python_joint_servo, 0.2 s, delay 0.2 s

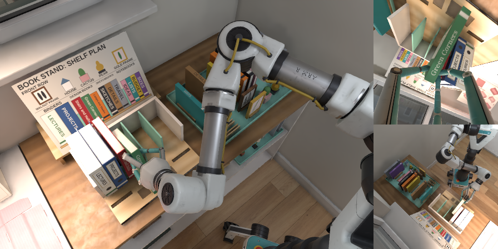R joints 98 18 -118 119 45 -101 46, 621 -63 244, 69 -39 -62, 50 87 1, 17, tips 0 -24 198, 4 9 196, -4 9 196. Torso joints 404. Base. Camera 350 214 1007, 18 -49 -85, -94 -34 0
arm.servo_j([1.714, 0.316, -2.062, 2.077, 0.791, -1.762, 0.807])
arm.gripper.move(0.017)
arm.move_thumb(0.000, -0.024, 0.198)
arm.move_index(0.004, 0.009, 0.196)
arm.move_middle(-0.004, 0.009, 0.196)
torso.move(0.404)
base.move(0.000, 0.000, 0.000)

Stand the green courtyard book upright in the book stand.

arm.servo_j([1.652, 0.226, -2.076, 2.133, 0.802, -1.857, 0.942])
arm.gripper.move(0.032)
arm.move_thumb(0.000, 0.014, 0.184)
arm.move_index(-0.023, -0.017, 0.177)
arm.move_middle(0.021, -0.017, 0.178)
torso.move(0.405)
